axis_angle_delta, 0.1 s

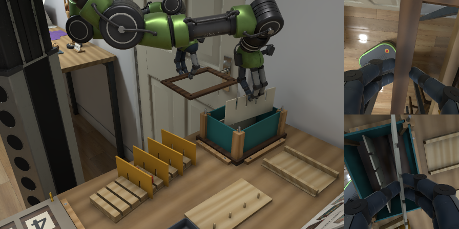R 635 54 168, 17 -2 -99, 71 -69 14, 0, tips 0 -8 145, 12 7 146, -12 7 146. L 396 229 143, 0 0 -100, 81 -58 0, 17, tips 0 18 145, 12 -16 146, -12 -16 146. Base. Camera 658 -795 566, -26 83 -49, 96 29 -2

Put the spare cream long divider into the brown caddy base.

right position: 0.0 0.0 -3.8; rotation: 0.02 0.05 1.00 5.0; gripper: 0.0; thumb: 0.0 1.4 -0.6; index: 0.0 -1.2 -0.5; middle: 0.0 -1.1 -0.5
left position: 0.0 0.0 0.0; rotation: -0.04 -1.00 0.01 0.1; gripper: 0.2; thumb: 0.0 -2.2 -0.9; index: 0.0 1.9 -0.8; middle: 0.0 1.5 -0.5
base: 0.0 0.0 0.0
